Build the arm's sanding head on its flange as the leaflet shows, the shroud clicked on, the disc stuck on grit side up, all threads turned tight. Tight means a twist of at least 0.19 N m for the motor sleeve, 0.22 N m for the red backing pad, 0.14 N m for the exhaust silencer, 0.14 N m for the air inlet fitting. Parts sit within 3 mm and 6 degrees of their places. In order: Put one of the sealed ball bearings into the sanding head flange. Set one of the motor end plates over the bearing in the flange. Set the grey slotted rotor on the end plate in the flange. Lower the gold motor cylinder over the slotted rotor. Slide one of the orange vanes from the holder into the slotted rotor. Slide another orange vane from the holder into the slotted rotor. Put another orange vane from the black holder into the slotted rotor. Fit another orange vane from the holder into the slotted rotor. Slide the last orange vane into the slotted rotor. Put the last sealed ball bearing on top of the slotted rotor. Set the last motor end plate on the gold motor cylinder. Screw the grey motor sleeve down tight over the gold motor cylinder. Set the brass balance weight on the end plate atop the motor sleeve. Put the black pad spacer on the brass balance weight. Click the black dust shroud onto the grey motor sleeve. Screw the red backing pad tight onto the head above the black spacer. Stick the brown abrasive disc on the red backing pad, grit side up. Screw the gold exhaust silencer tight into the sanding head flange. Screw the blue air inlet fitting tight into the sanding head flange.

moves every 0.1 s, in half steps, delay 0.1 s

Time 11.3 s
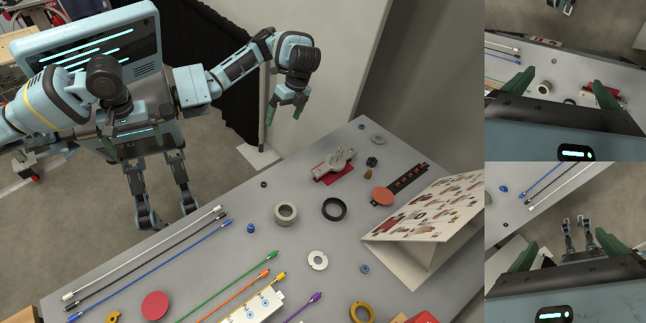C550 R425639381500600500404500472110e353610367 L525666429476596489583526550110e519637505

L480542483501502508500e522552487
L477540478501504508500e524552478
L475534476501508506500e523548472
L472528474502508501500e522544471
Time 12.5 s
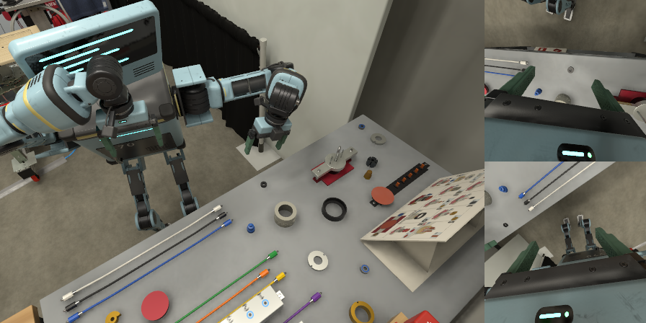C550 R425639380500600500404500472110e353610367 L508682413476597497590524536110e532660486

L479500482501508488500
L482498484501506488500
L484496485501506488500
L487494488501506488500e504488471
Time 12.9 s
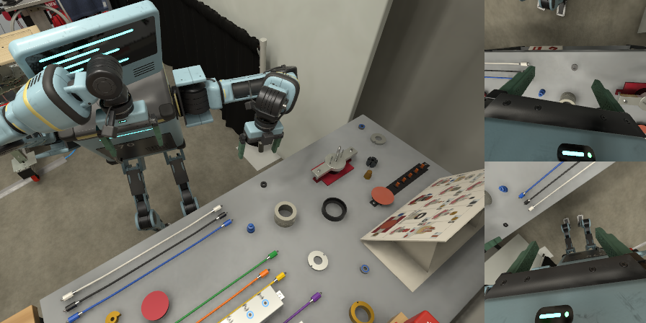C550 R425639381500600500404500472110e353610367 L504681409485599499594515531110e534658478

Re497496500 L488494489501504488500e503480480
L492496491500504490500e499482484
L492494491500504487500e500482483
L492494494500502490500e500484487
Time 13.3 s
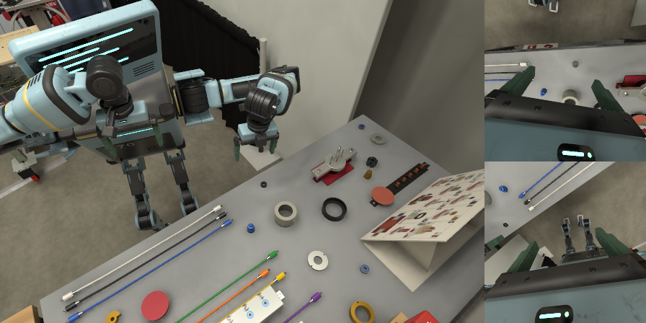C550 R425639381500600500404500472110e353610367 L502681407492600500596508528110e534655473

L495496496500500493500
L497496498499500494500
L498498499501502496500
hold
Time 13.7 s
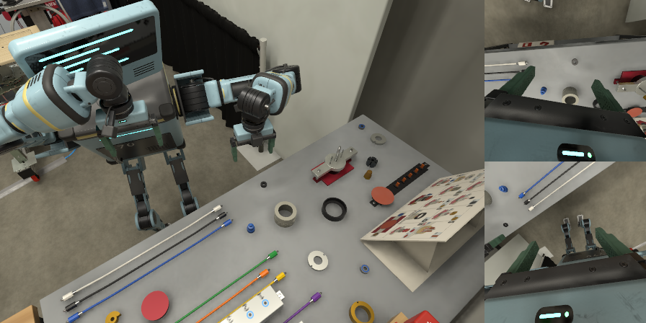C550 R425639381500600500404500472110e353610367 L501679406499600500596501528110e534653471

hold
L500498500498500499500
hold
L500500500
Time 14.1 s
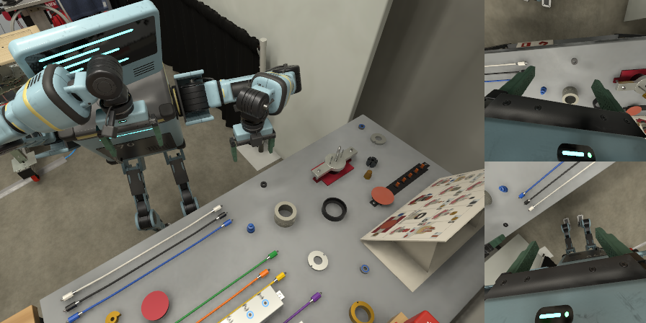C550 R425639381500600500404500472110e353610367 L501679406500600500596500527110e534652470

hold
hold
L498502499502500501500
hold
hold
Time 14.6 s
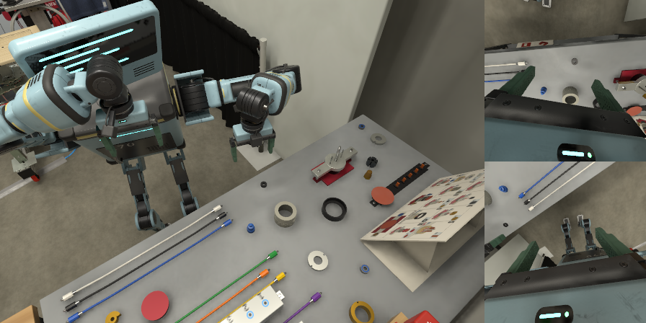C550 R425639381500600500404500472110e353610367 L501679406500600500596500527110e534652470

hold
B501501502
B503504509
B505508518
B508513527
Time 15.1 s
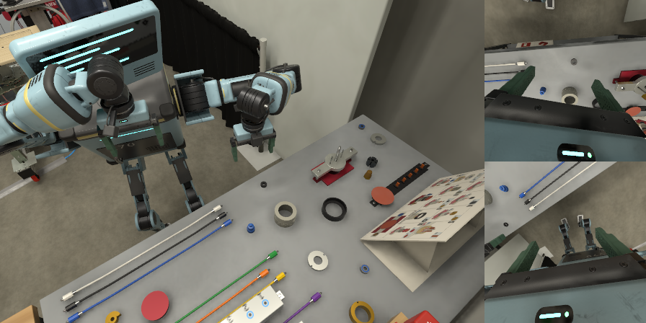C550 R426639381500600500404500471110e355610366 L502679407500600500596500528110e535652471

B511517536
B514521545
B516524553
B518528559
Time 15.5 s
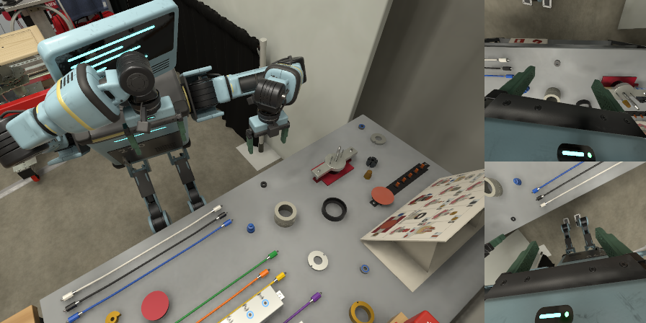C550 R443639383500600500408500461110e374610361 L515679418500600500592500538110e542652485

B519531565
B520533571
B521535575
B522536577
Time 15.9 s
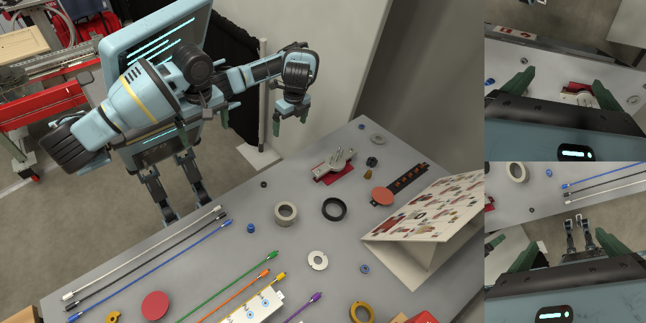C550 R474639392500600500417500443110e409610357 L537679440500600500583500556110e549652512

B523537579
B523538580
B522538579
B521536576
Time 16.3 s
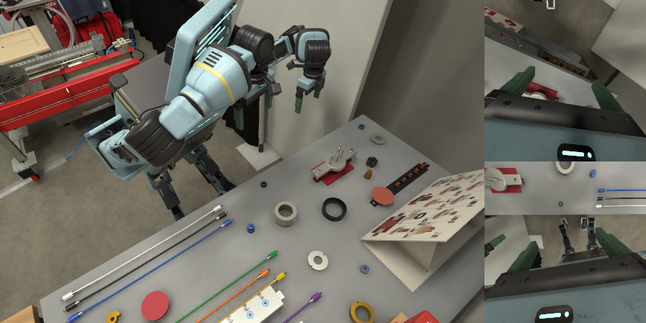C550 R507639411500600500434500425110e453610361 L557679473500600500567500574110e552652545

B521534573
B520532569
B519530564
B517527558
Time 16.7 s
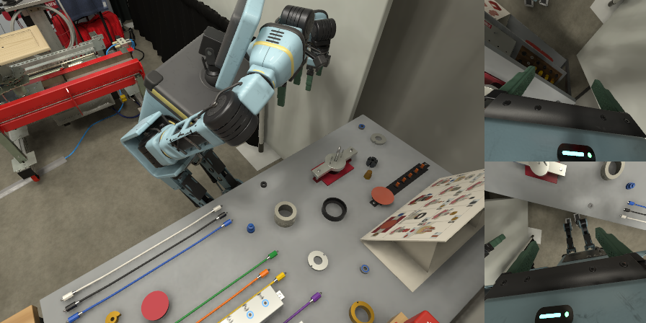C550 R533639436500600500452500412110e492610375 L568679508500600500548500588110e546652577

B515524551
B513520544
B510516535
B508512526
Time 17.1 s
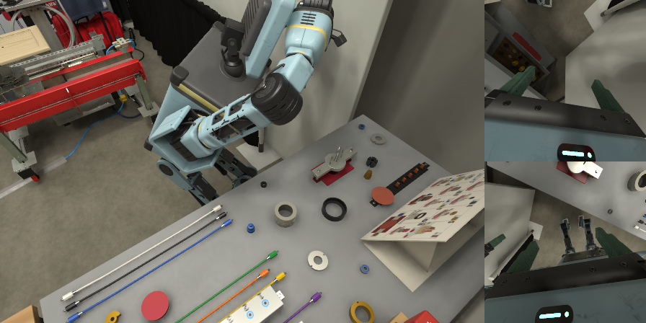C550 R548639457500600500467500406110e517610390 L571680534500600500534501594110e538652598

B505508517
B502503508
hold
hold
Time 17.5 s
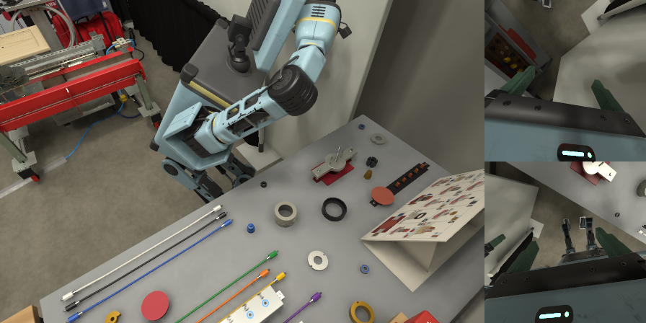C550 R552639465500600500473500404110e526610397 L571680543499600500528501596110e534652605

hold
hold
E499500
E486505
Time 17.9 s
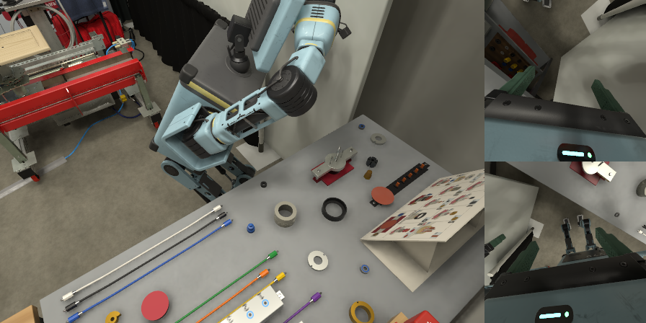C550 R552639465500600500473500404110e525610396 L570679542500600500528500596110e534652605

E459515
E428525
E407532
E408532
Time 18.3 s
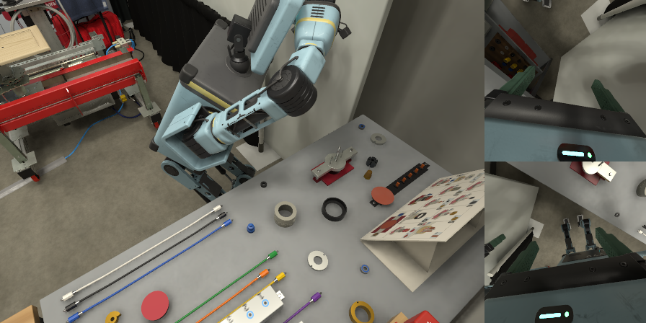C550 R552639465500600500473500404110e526610397 L570679542500600500528500596110e534652605

E430525
hold
hold
hold
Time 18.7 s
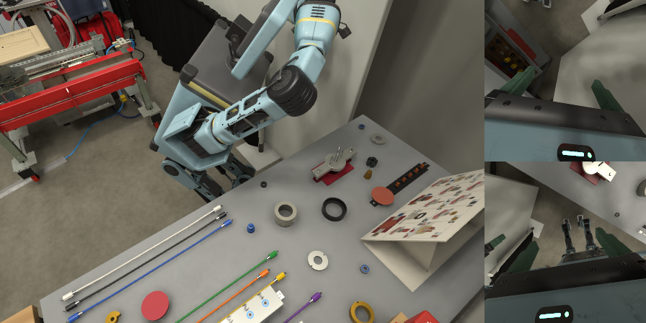C550 R552639465500600500473500404110e526610397 L570679542500600500528500596110e534652605

hold
hold
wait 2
R498514470500530500460 L495500504
R495530439500562500460 L490500507
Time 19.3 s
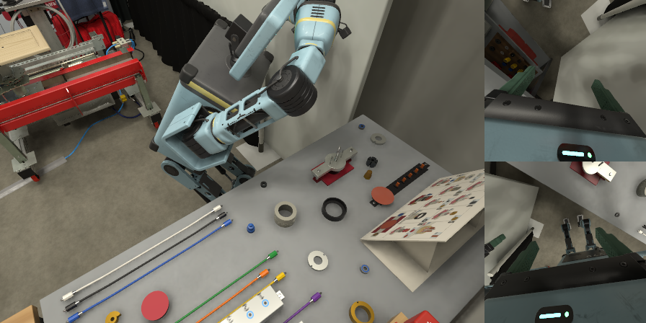C550 R552639465500600500473500404110e526610397 L570679542500600500528500596110e534652605

R493538418500580500460e470500417
R490542411500588500460e460498413
R491544410500592500471e460506413
R491544410500594500500e468522416 L501500502
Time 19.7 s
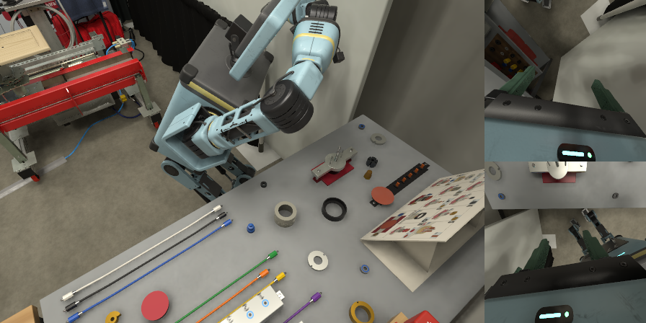C550 R551646451500600500431500428066e519610380 L569679543500600500528500596110e533653606

R491546408501596502500
R491546410501592502500e465534424
R491544410500592500500e460534428
R491544410498592501500e459538431
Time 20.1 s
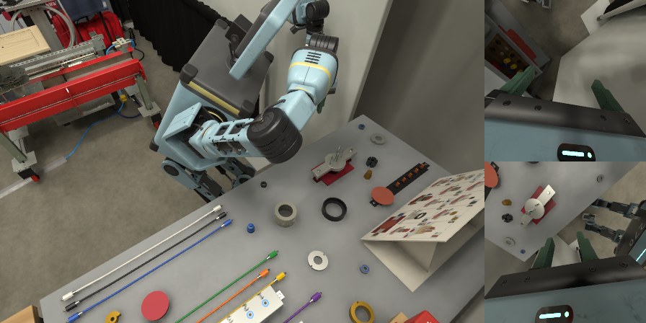C550 R549658428500600501400500500044e511616361 L569679543500600500528500596110e533653606

R491542410498592501500e456542434
R491544410500594500500e448536440
R491544410500594500500e442530447
R491544410498594501500e445540450
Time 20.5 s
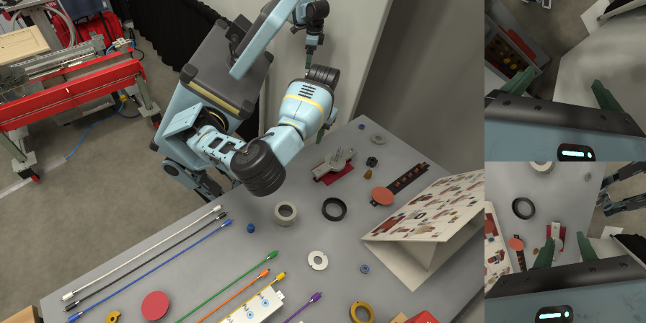C550 R547667408500600501425500566044e501624346 L569679543500600500528500596110e533653606

R491546408498594501500e449550453
R491546410500592500500e445546459
R491544410500594500500e441538465
R491544410498592501500e444534472
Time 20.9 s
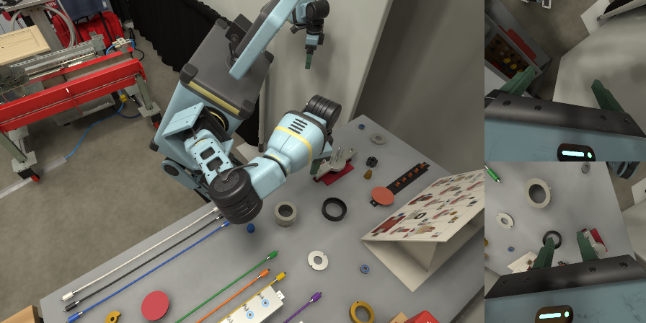C550 R545678388500600501488499599044e488634336 L569679543500600500528500596110e533653606

R493544409498592501500e446532476
R498546409500594500500e452536480
R507546412500592500500e466528487
R517546414498592501500
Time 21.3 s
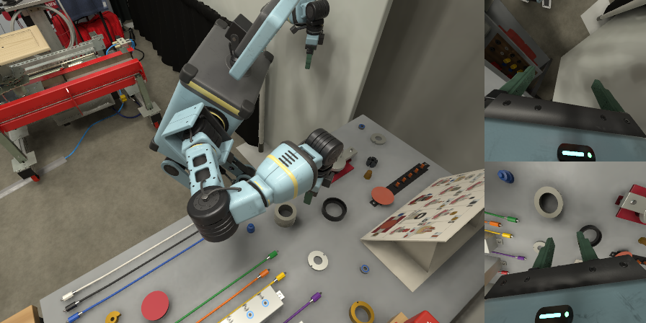C550 R544686370500600501548499588044e476642330 L569679544500600500528500596110e533653606

R532546418498594501500
R546546425498594501500
R560542432498592501500e538500507
R571540438497592499500e556498513
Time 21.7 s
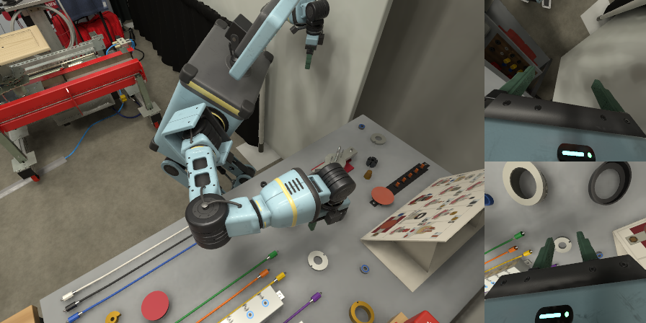C550 R550698349500600501597500525044e476646329 L569679543500600500528500596110e533653606

R576536443497592499500e564496518
R577536447499592498500
R579536446499592498500
R576536449497588499500
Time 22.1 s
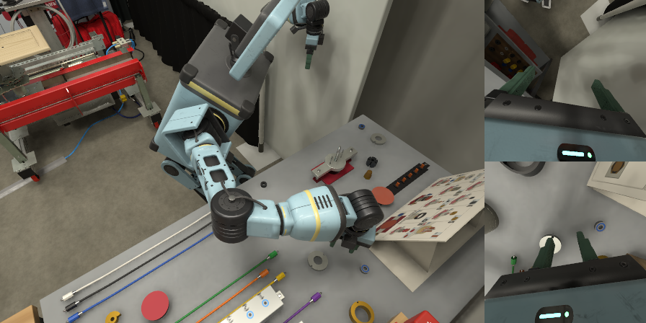C550 R566707336500600501589501455044e489646333 L569679543500600500528500596110e533653606

R563530459497574499500
R547520473499554498500
R527508486499528498500
R512502497
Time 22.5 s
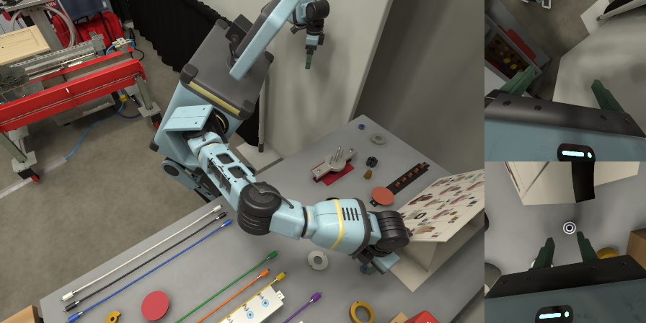C550 R578713327499600500555501417044e503650339 L569679543500600500528500596110e533653606

hold
hold
R500500500
hold
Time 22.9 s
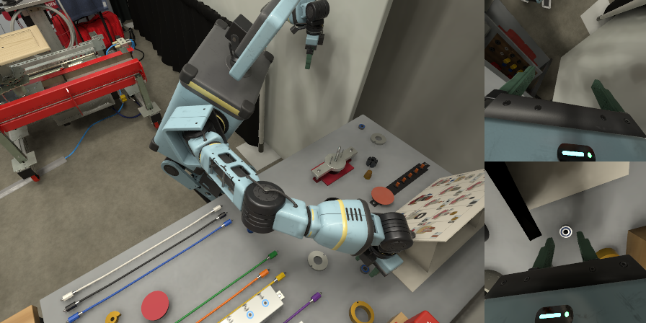C550 R581714326500600500549500413044e505650340 L569679543500600500528500596110e533653606

hold
hold
R505514502
R510530502
R507534501
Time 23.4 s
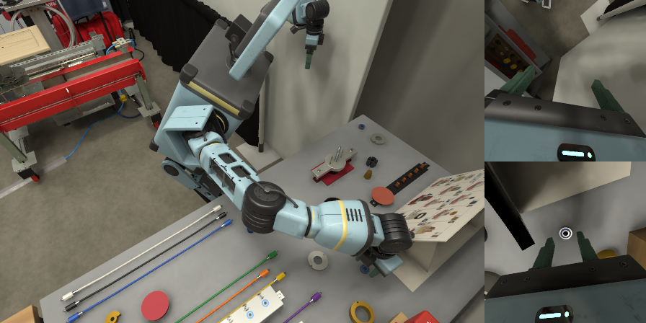C550 R581715326500600500549500413044e505650340 L569679543500600500528500596110e533653606

R502528499
R502514499
hold
hold
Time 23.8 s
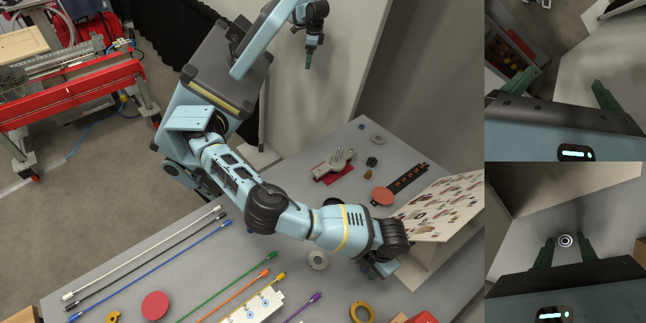C550 R582721326500600500549500413044e507653340 L569679543500600500528500596110e533653606

R500500500500500500460
R500500500500500500460
R498500501500500500463
hold
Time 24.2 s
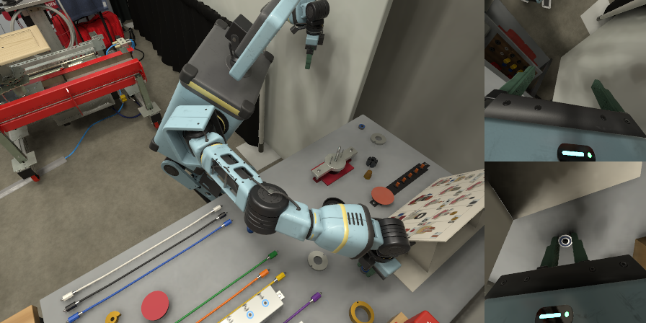C550 R582721326500600500549500413023e507653340 L569679543500600500528500596110e533653606

hold
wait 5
R494472502
R485448511500498500500
R460450528500480500500e451466478
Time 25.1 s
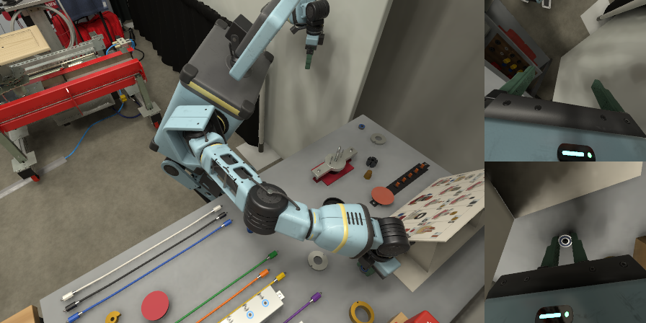C550 R581719326500600500549500413023e506652340 L569679543500600500528500596110e533653606

R432468545500460500500e424472466
R420478552503448501500e415484465
R417478556503438501500
R425476563501434502500
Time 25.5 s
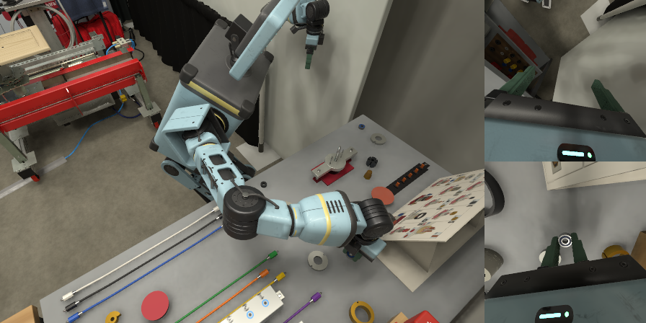C550 R569710335501600500570499428023e491646333 L569679543500600500528500596110e533653606

R435474572501432502500
R455470581501432502500
R476466589501432502500
R499464594501432502500e527476512 L500500500
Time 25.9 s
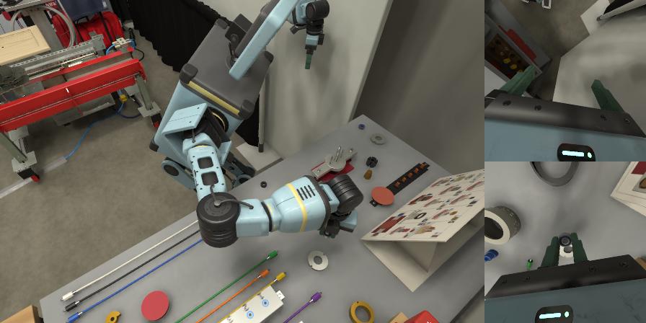C550 R555704350501600500596499472023e480646330 L569679543500600500528500596110e533653606

R518466592501434502500e548470520
R529466592500432500500e560468528
R533468590500434500500e562470532
R535466591500434500500e566474537
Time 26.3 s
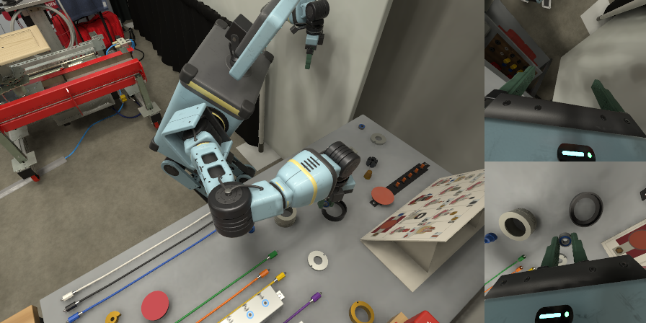C550 R557696371500600499597500523023e489640334 L569679543500600500528500596110e533653606

R536466589500434500500e566476541
R536468589503434501500e566478546
R536468589503434501500e564478551
R537468591500432500500
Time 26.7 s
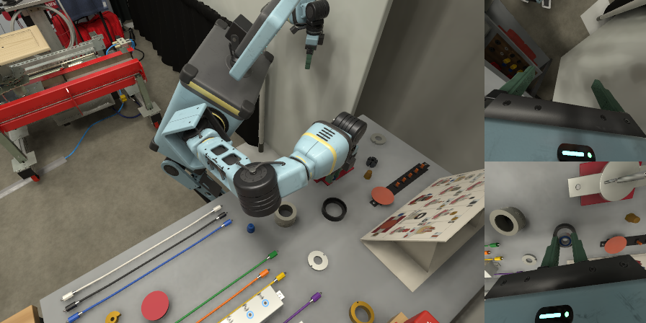C550 R565689391500600500574500568023e504634343 L569679543500600500528500596110e533653606

R535470590499434498500
R534474588499436498500
R535480585502438499500
R526496565502450499500
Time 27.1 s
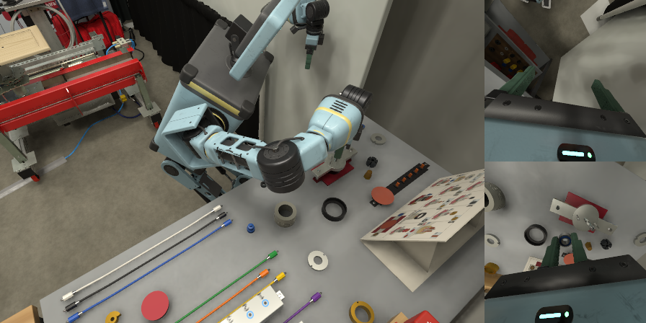C550 R573682411500600499530501595023e518631357 L569679543500600500528500596110e533653606

R515510539500464500500
R508510518500480500500
R502504506
hold
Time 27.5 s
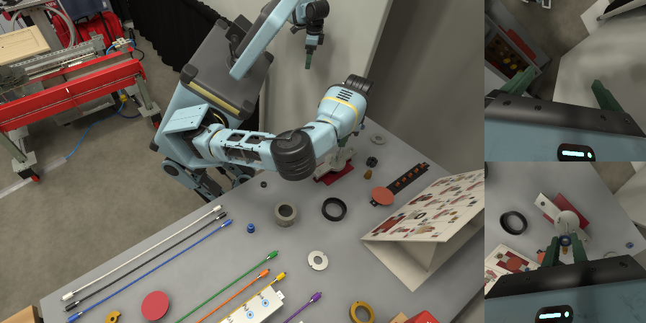C550 R577683421500600500503500600023e525632364 L569679543500600500528500596110e533653606

R500500500500500500500
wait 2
R504514500
R508526503
R505526502
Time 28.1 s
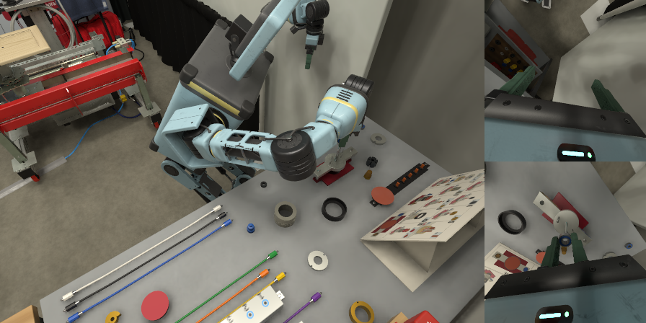C550 R577684421500600500502500600023e525633364 L569679543500600500528500596110e533653606

R501518502
R500514500
R499514498
R499514498e498502496
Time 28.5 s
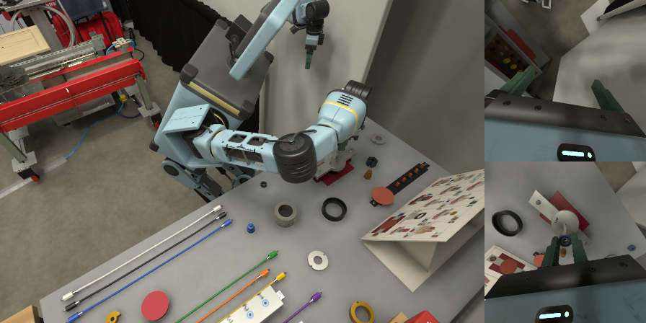C550 R578689422500600500502500600023e526635364 L569679543500600500528500596110e533653606

R500514500e499500498
hold
R500504500
hold
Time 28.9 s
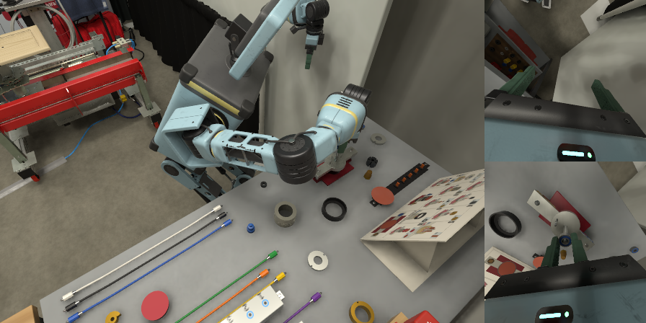C550 R578691422500600500502500600023e526636364 L569679543500600500528500596110e533653606

hold
hold
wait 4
R500516500
R500534500 L499498498502500499500
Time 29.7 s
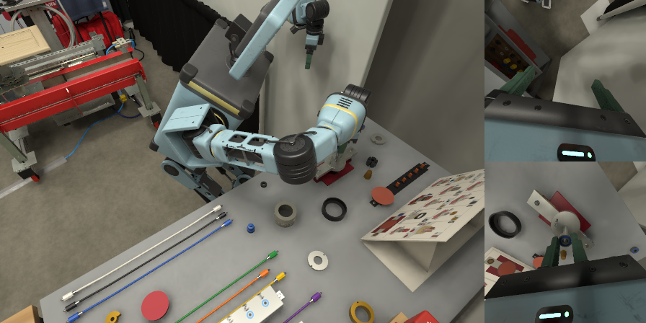C550 R578691422500600500502500600023e526636364 L569679543500600500528500596110e533653606

R499544498
R500542500
R500542500
R500538500
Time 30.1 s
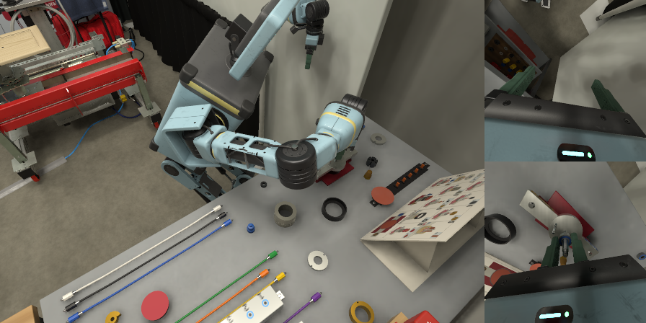C550 R578701422500600500502500600023e527640363 L569679543500600501528499596110e533653605

R500530500
R502518499
R500510500
R500504500500500500513
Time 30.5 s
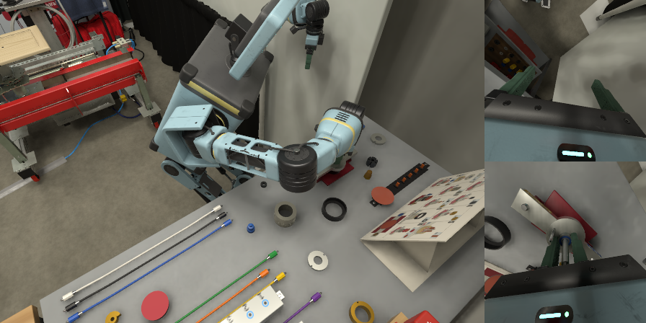C550 R578707422500600500502500600023e528643363 L569679543500600501528499596110e533653605

hold
hold
hold
R500494500
R500466500
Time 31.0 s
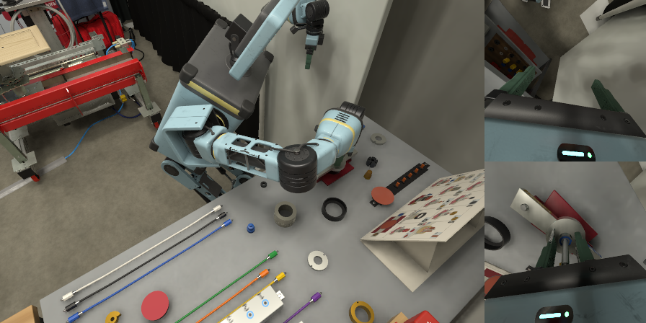C550 R578707422500600500502500600036e528644363 L569679543500600501528499596110e533653605

R500432500
R500408500e487452506
R498404494500500500540e482448504
R486430463500500500540
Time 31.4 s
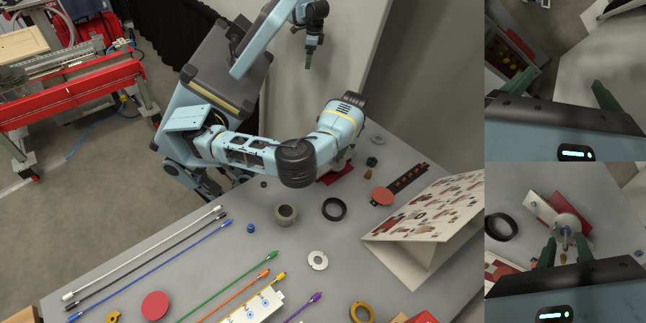C550 R578694421500600500502500600036e526637363 L569679543500600501528499596110e533653605

R474466426500500500535
R467492405
R465506400
R467520403
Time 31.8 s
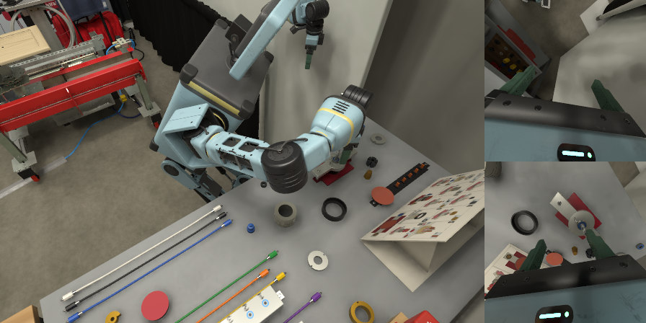C550 R573684408501600500502500600078e517634354 L569679543500600501528499596110e533653605

R467530403
R468538407e436524449
R468542407
R468542407
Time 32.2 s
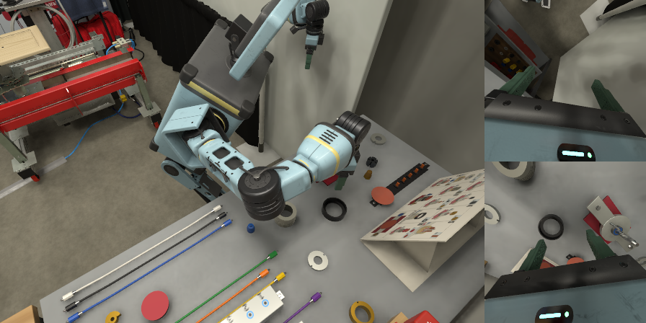C550 R566690386501600500502500600078e503640341 L569679543500600501528499596110e533653605

R468542407
R468542407
R468542407
R468544407e443524479
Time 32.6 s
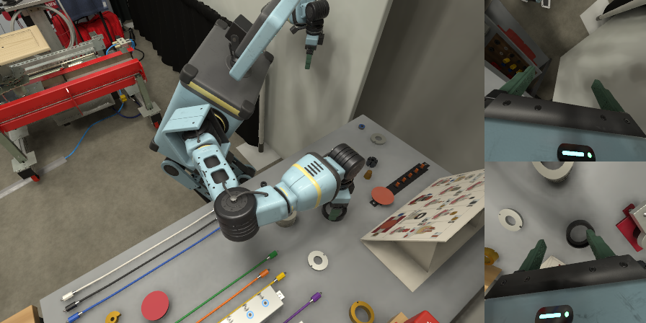C550 R559700365501600500502500600078e488647332 L569679543500600501528499596110e533653605

R469542409e447520484
R469540409e451522487
R469540413e454522490
R476530430
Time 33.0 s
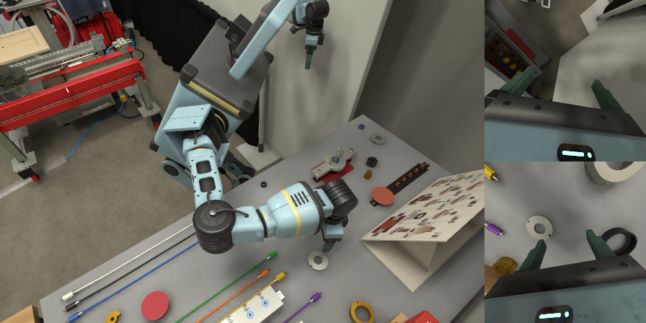C550 R553708347500600500502500600078e476653328 L569679543500600501528499596110e533653605

R484520453
R493512475
hold
R500500500
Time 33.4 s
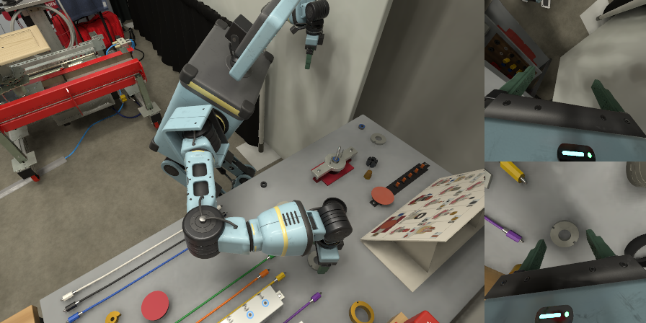C550 R548714333501600500502500600078e470655327 L569679543500600501528499596110e533653605

hold
hold
R502514499
R502528499
R500530500
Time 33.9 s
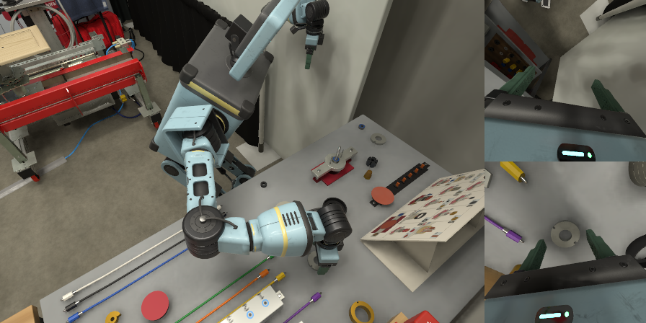C550 R548715333501600500502500600078e471656327 L569679543500600501528499596110e533653605

R500522500
R500512500
hold
hold
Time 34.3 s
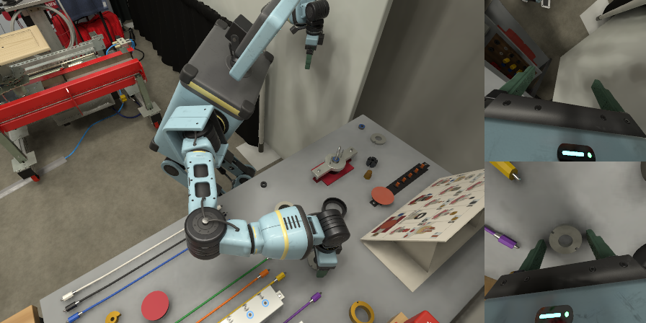C550 R548720333501600500502500600078e471657327 L569679543500600501528499596110e533653605

R500500500500500500460
R500500500500500500460
R500500500500500500460
R500500500500500500460
R500500500500500500490
